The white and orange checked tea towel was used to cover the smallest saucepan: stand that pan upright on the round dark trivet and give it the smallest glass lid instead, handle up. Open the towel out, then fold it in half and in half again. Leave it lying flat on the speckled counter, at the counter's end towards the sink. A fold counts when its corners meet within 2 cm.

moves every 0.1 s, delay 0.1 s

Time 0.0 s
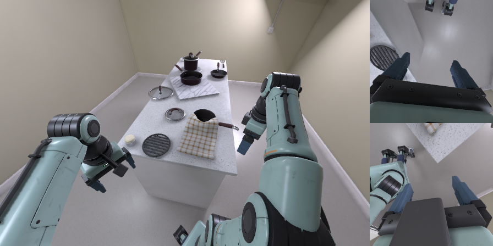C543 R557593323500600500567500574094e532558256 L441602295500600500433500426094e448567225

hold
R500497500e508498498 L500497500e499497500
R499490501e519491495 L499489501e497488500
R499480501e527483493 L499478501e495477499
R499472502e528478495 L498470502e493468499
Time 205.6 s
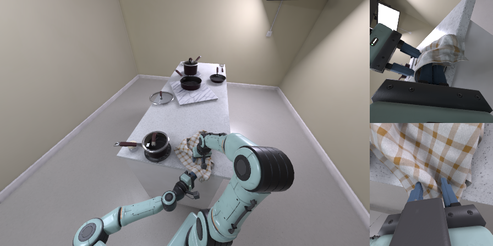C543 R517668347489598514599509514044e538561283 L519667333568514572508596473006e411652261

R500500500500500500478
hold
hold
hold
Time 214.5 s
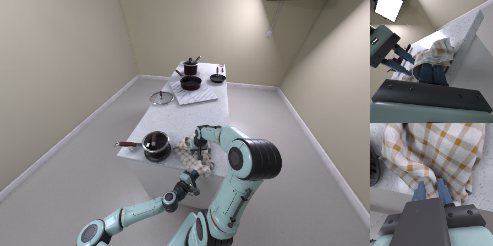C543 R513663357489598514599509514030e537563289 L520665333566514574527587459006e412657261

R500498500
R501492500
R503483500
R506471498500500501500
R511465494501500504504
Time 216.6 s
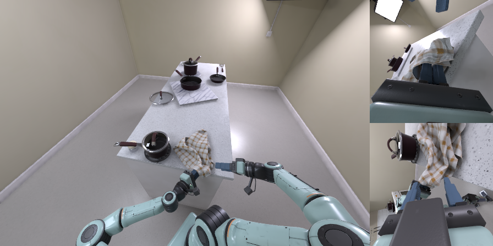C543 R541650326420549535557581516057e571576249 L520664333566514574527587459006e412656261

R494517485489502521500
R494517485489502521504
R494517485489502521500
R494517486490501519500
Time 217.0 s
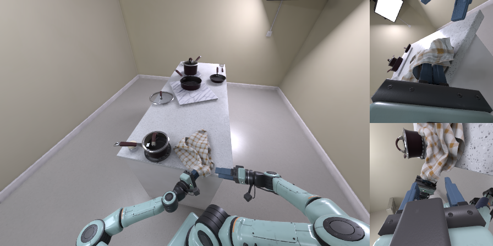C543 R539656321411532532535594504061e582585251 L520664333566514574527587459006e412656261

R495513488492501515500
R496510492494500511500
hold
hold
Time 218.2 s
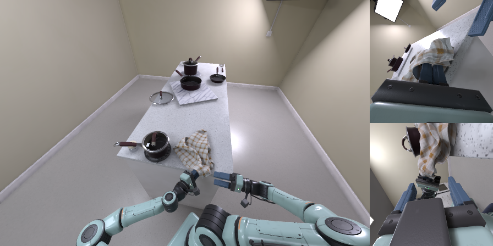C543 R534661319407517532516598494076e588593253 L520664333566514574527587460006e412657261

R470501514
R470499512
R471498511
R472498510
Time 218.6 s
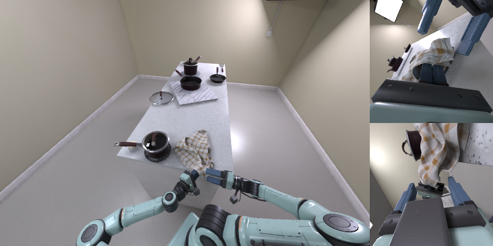C543 R524661323408517535516599494076e590595255 L520665333566514574527587459006e412657261

R477498509
R484498506500500500493
R494496503
R502496500500500500487
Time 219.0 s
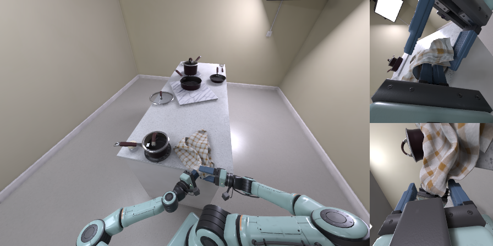C543 R518661326408517535516599494069e591596257 L520665333566514574527587459006e412657261

R507495498
R509496497500500500467
R508497498
R506495498
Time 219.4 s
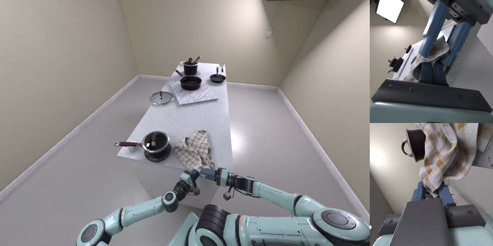C543 R520660325408518535517598493030e590594256 L521663333567513573527587460006e412657261

hold
hold
R503496500
hold
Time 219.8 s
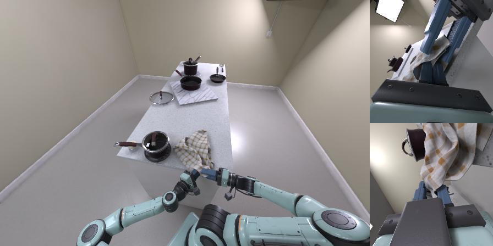C543 R521659325408518535516598493028e589593256 L520664333566514574527587460006e412657261

hold
hold
hold
R500501500500500500494
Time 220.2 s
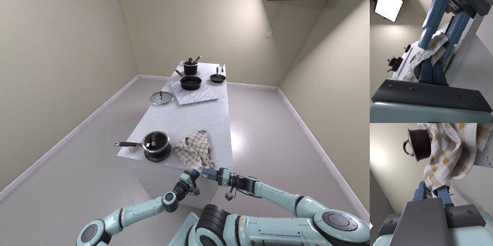C543 R521659325408517535516599494028e589594256 L520665333566514574527587459006e412657261

R500501500500500500488
R500502500
R500502500
hold
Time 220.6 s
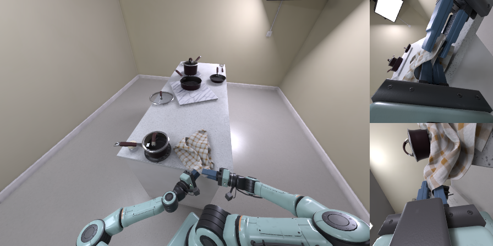C543 R521659325408517535516599494016e589594256 L520665333566514574527587459006e412657261

hold
R500500501
R499500502
R499500504
R498500504
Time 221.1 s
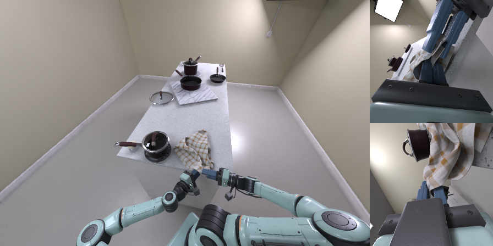C543 R521660325408517535516598494016e590594256 L520665333566514574527587459006e412657261

R498499504
R498499503
hold
R500500501
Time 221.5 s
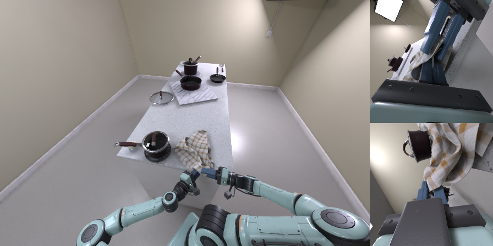C543 R521659326408517535516599494016e590595257 L520665333566514574527587459006e412657261

hold
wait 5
R500500500500500500492
R500500500500500500492
R500500500500500500494
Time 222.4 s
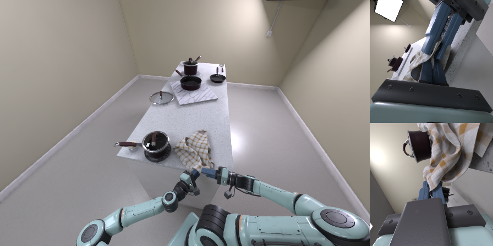C543 R521659327408517535516599494007e590595257 L520665333566514574527587459006e412657261

hold
hold
hold
hold
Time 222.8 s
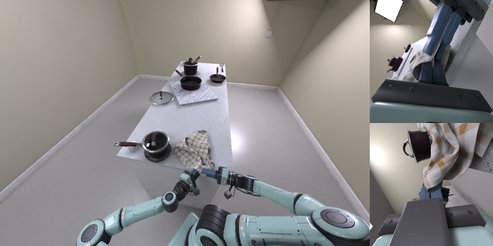C543 R521659327408517535516598494007e590595257 L520665333566514574527587459006e412657261

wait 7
R500498501500500500506
R500497501500500500517
R500496500
R500496499 L500500499
R501496495 L501499496
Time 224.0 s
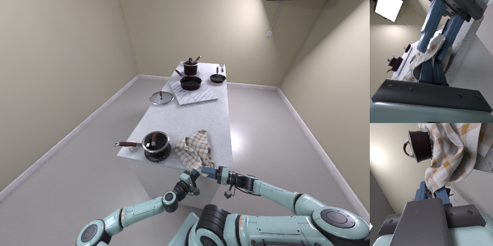C543 R521658327408517535516598494024e589594257 L520665333566514574527587459006e412657261

R502497491 L502499491
R503497487 L503498487
R503497485 L503498485
R503497485 L503497485
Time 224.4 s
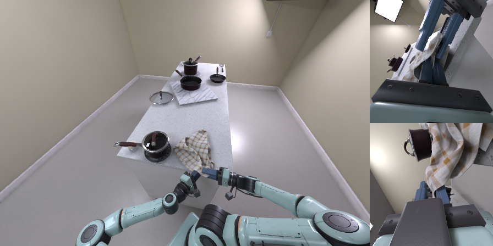C543 R521657324408517535516598494024e588592255 L520664331566514574527587459006e412657260

R503498486 L503498487
R502499491 L502498491
hold
hold
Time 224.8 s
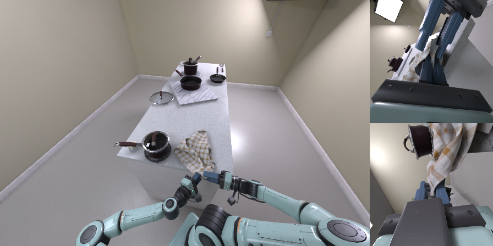C543 R522657320408517535516598494024e586590251 L521663326566514574527587459006e411657260

L500500500
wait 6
R499501500500500500497
R498503501500500500477
hold
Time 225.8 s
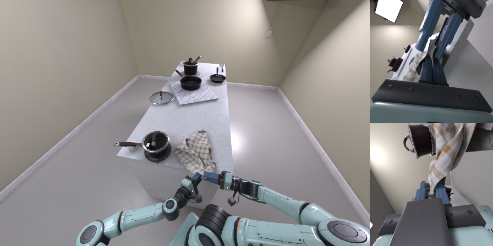C543 R522657319408517535516598494008e586590251 L521663326566514574527587459006e411657260

hold
hold
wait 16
R503500503 L503500503
R507501506 L507501507
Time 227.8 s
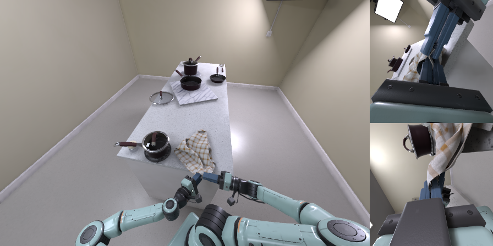C543 R522657320408517535516598494006e586591251 L522663326566514574527587459006e411657260

R511501511 L512502512
R514502514 L514502514
R513502514 L514502514
R511502512500501500516 L511501511
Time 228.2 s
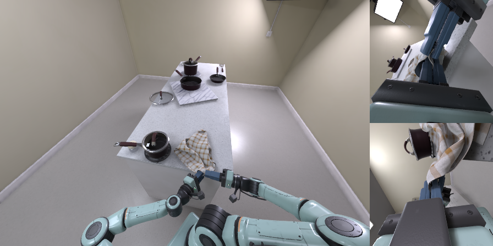C543 R526658324408517535516598494006e588592254 L526664330566514574527587459006e416657264

R507501507 L507501507
hold
R501500501
hold
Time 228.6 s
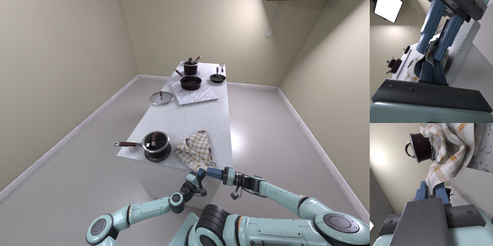C543 R528658326408517536516598494022e588593254 L528664332566514574527587459006e418657265

R501502500498502500500 L500500500503499503500
R502504499496504501500 L500500500505499507500
R503507497493508502500 L500500500509498512500
R504508496492510503500 L500499500512497515500
R504509496492510503500 L500500499512497515500
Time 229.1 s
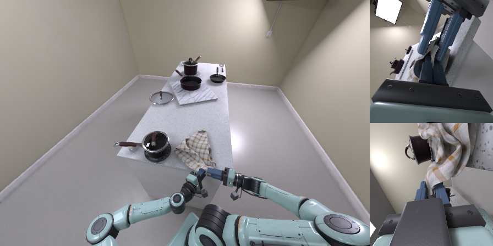C543 R528660325410518540514598488022e588593252 L528664332564515576519592466006e419654267

R502507497493508503500 L500500500511497512500
R499506500495505501500 L500500500507498508500
R496503502
R497502502499501500500
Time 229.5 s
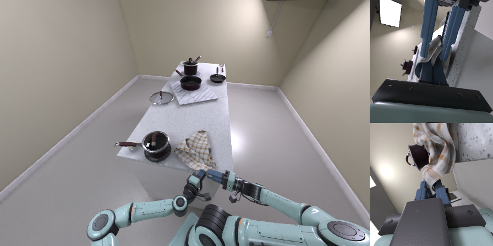C543 R529662324414519547510597479022e588593251 L528664332559514579508597478006e420651268

hold
hold
hold
hold
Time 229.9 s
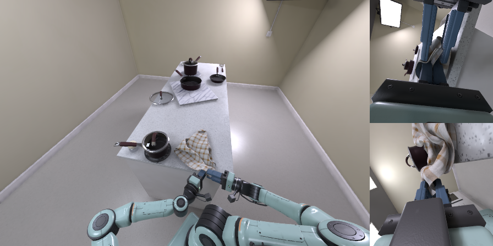C543 R528662325414519547510597479022e588593251 L528664332559514579507597478006e420651268

hold
R500499500500500500492
R500498500500500500490
R500498500500500500491
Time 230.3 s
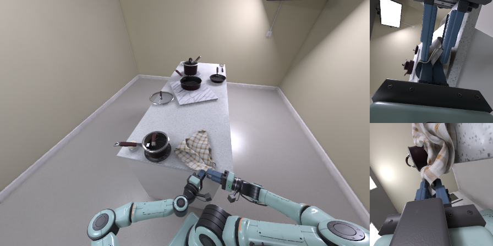C543 R528662325414519547510597479012e588593251 L528664332559514579507597478006e420651268

R499499500500500500494
hold
hold
hold
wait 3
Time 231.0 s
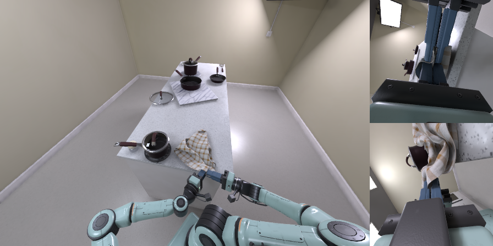C543 R528662325414519547510597479006e588593251 L528664332559514579507597478006e420651268

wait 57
L499501501
L498501501
hold
hold
hold
hold
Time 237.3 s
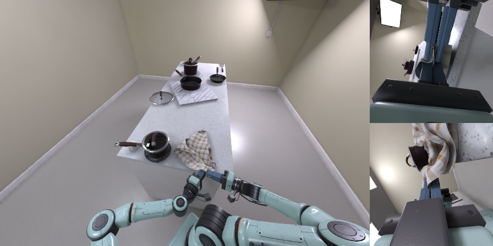C543 R528662325414519547510597479006e588593251 L527664332559514579507597478006e420651268

hold
hold
hold
L500500501500500500514
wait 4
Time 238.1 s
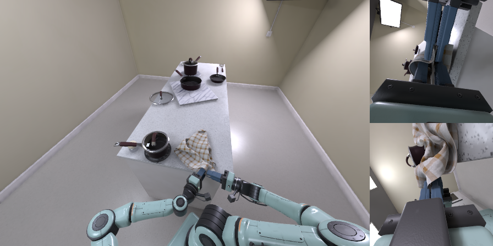C543 R528662325414519547510597479006e588593251 L527664332559514579507597478020e420651268

hold
R501500500 L496500497
R501500501 L490499492
R502499503 L483498487
R502499504 L477497482e477499482
R501493505500499497500 L475497482502501503506e476496481
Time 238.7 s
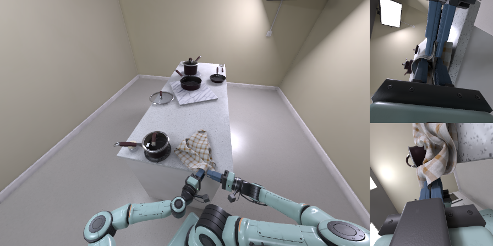C543 R528662325414519547510597479006e588593251 L524664330559514579507597478020e417651266

R499484506499498494500 L476498484506502509500
R496475506499497490500 L479498488511502514508
R494469507498497488500 L481498490514502517500
R494466507498497488500 L482498491515502518507
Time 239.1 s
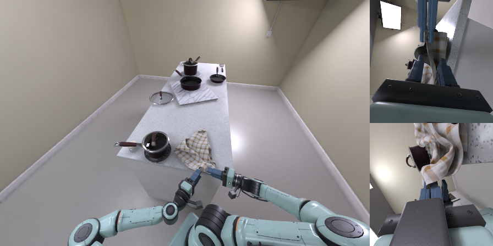C543 R528656327414526545518596478006e579582252 L515663325559514579496599486034e408646259

R494465507498496488500 L482497491515503518500
R494465507498496487500 L481497492515503519507
R494465507498496487500 L481498492515502519500
R493465507499496487500 L482498492515502519507
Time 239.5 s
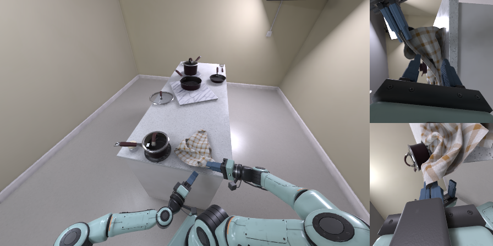C543 R526644330418540540533591476006e563570250 L509662322559512580475597504048e403638255

R494464508499496488500 L482498491515502518500
R493464507498496488500 L482497492515502519505
R492463507497497487500 L482497492514502519500
R489463505497498487500 L482497494514502519500
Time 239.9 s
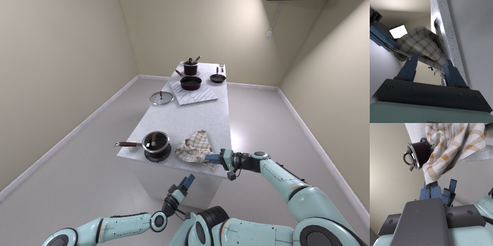C543 R524632332423553535548585476006e553567246 L503661319558510581455587522060e400631250

R487462504496498487500 L482497496514502519500
R484461503496499488500 L483497498515502519504
R483460503495500487500 L483496499515501519500e495483486
R482460503495500487500 L483496499514501519500e496484487
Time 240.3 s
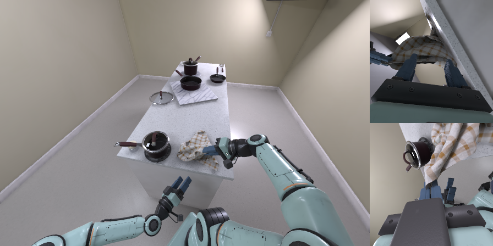C543 R519619334432566531561575473006e545564243 L497660317558510581438569536064e398624246

R482460502494500487500 L483496498514501519500e497483486
R482460502494500488500 L483496498514501519503e497481487
R482461503494500488500 L482497498515501519500
R482461503494500487500 L482496499515501519500
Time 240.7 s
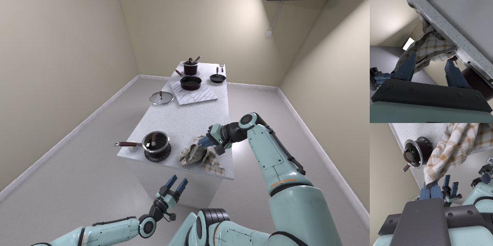C543 R513606335443578526571562468006e538562245 L491659317557509582425546547067e397618241

R483461502494500487500 L483496498514501519500
R484464502495500488500 L485497499512501517503
R488472502496500491500 L488497499510501513500
R492482501 L492498499507501509500
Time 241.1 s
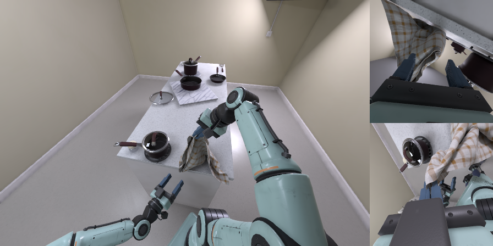C543 R507593335456587520580549464006e534560252 L485658316556507582418521554070e397613237

R496491501499500498500
hold
hold
R500500500
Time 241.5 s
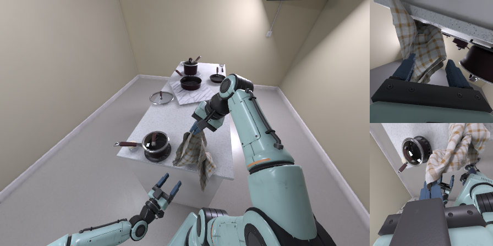C543 R506589336458589519581546463006e533560253 L484657316556507582418514555070e396612236

hold
hold
hold
hold
